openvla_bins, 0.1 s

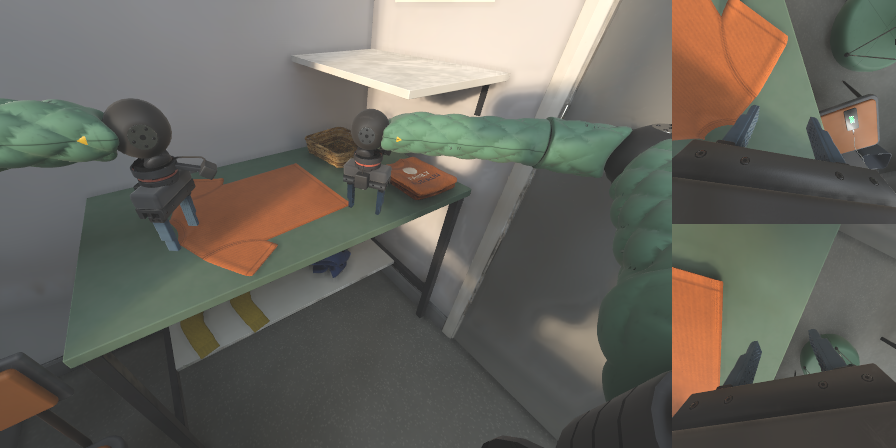R 78 -50 759, 0 78 62, 90 27 -34, 67. L -308 16 564, -1 79 62, -7 62 -78, 67. Base. Head -21 38. Camera 510, 0 -78 -62

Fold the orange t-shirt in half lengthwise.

125 128 132 127 136 134 146 135 132 134 128 117 121 146 128 128 128 128 128
